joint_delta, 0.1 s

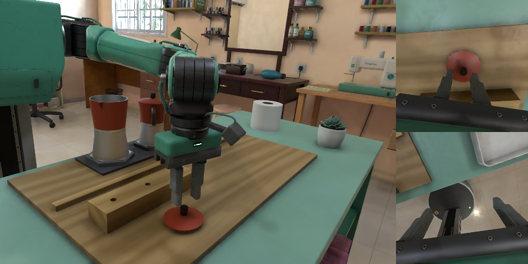R joints 108 53 -80 133 -65 100 -97, 380 -198 266, 1 0 -100, 0 -100 0, 110. L joints 82 20 -80 58 -100 92 -148, 759 156 69, 0 0 -100, -9 -100 0, 31. Torso joints 595. Base. Camera 1099 -144 337, -69 65 -31, 67 74 6

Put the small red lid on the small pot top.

L488498495500495486502500 B500500500
